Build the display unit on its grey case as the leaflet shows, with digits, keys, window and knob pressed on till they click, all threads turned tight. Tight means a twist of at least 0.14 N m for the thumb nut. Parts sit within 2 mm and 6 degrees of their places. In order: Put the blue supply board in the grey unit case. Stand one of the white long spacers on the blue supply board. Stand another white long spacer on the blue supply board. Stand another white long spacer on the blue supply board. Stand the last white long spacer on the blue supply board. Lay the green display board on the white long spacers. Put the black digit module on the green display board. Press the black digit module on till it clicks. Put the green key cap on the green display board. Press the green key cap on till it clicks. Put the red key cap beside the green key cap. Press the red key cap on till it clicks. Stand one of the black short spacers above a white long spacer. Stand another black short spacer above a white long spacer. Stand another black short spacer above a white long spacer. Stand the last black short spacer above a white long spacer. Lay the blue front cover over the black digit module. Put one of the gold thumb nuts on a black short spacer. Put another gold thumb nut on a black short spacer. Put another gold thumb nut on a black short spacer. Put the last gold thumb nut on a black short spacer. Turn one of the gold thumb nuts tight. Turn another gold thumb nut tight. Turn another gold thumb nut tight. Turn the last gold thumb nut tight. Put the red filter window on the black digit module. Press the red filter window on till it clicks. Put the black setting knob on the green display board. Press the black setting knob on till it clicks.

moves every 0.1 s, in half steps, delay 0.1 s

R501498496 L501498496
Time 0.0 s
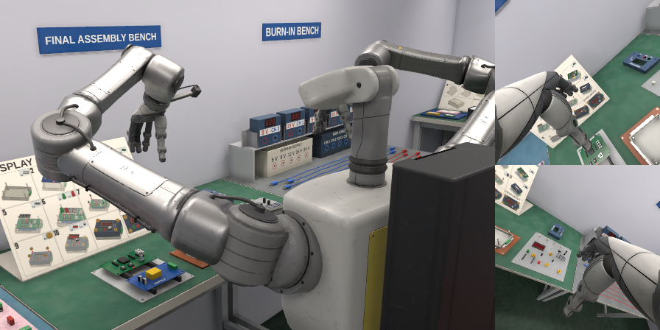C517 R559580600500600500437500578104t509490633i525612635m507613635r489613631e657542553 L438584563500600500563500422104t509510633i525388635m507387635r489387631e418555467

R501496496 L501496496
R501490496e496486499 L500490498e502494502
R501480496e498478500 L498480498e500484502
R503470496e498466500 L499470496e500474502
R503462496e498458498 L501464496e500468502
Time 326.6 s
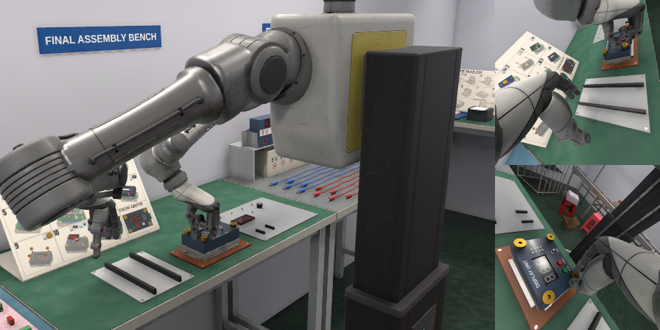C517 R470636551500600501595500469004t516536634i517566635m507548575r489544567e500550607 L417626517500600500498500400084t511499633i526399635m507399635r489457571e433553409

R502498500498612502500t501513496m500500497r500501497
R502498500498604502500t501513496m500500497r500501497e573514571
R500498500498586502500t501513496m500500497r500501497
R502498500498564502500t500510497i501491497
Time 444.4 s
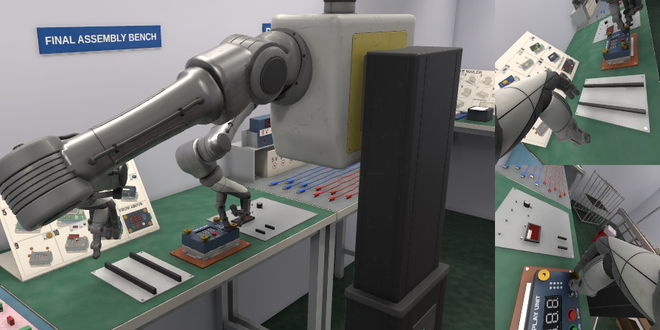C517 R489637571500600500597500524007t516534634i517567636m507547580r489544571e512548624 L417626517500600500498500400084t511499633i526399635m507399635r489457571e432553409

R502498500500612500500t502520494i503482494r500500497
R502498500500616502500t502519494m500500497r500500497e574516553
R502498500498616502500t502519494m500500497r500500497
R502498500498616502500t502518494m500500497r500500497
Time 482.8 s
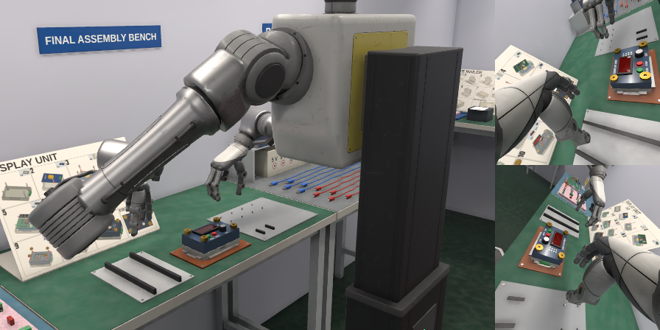C517 R484626602499600499412499453060t512513633i526588635m507589635r489543572e586558646 L430627549500600500498500400084t511499633i526399635m507399635r489457571e430578436

R505510541502542500500
R502510523502522500500
R501506508
R500502500502502500500
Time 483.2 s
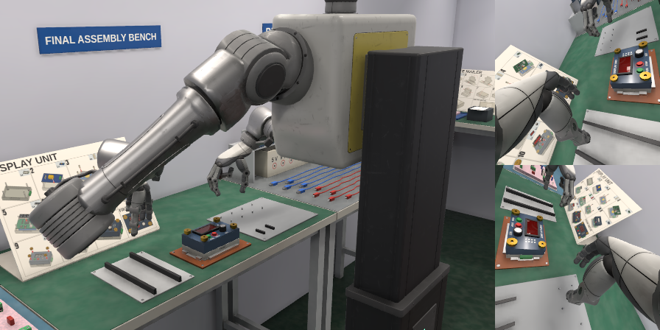C517 R485627611500600499401500483060t512513633i526588635m507589635r489543572e593565642 L430627549500600500498500400084t511499633i526399635m507399635r489457571e430578436

R500500498
hold
hold
hold
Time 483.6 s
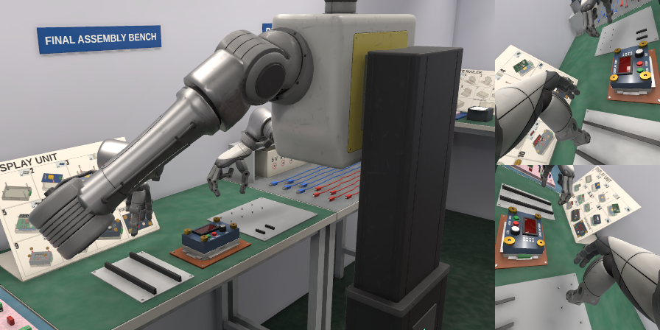C517 R485627612500600500401500484060t512513633i526588635m507589635r489543572e593566642 L430627549500600500498500400084t511499633i526399635m507399635r489457571e430578436

hold
hold
hold
hold
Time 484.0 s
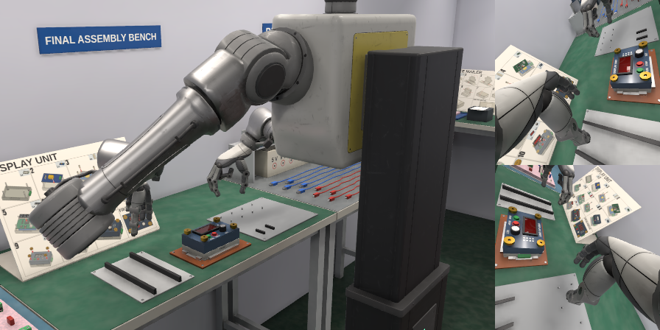C517 R485628612500600500401500484060t512513633i526588635m507589635r489543572e593566642 L430627549500600500498500400084t511499633i526399635m507399635r489457571e430578436

hold
R500498498
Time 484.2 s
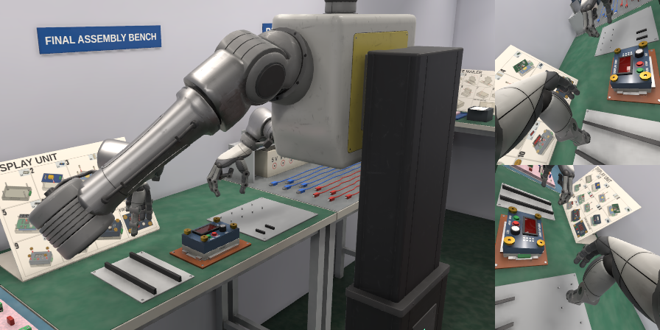C517 R485628612500600500401500484060t512513633i526588635m507589635r489543572e593566642 L430627549500600500498500400084t511499633i526399635m507399635r489457571e430578436

hold
hold
hold
hold
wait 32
done
